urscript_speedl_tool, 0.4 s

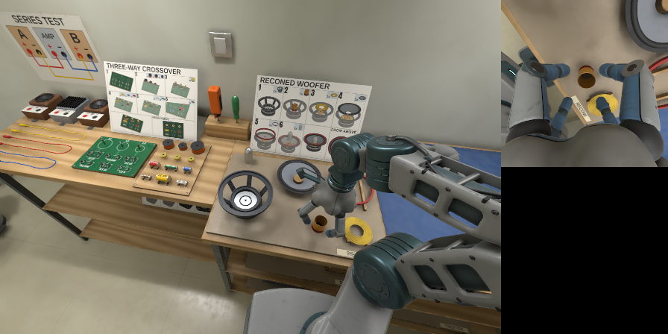R 211 568 312, 0 100 0, 98 0 19, 75, tips 0 -47 157, 48 0 157, 0 47 157, -48 0 157. Base. Camera 654, 0 75 67, 100 0 0

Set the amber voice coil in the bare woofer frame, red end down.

speedl(in_tool([0.009, 0.005, 0.049, 0.00, 0.00, 0.00]), a=5)
rq_move(186)
set_thumb([0.000, 0.046, 0.000])
set_index([-0.044, 0.000, 0.000])
set_middle([0.000, -0.043, 0.000])
set_ring([0.044, 0.000, 0.000])
set_base([0.000, 0.000, 0.000])
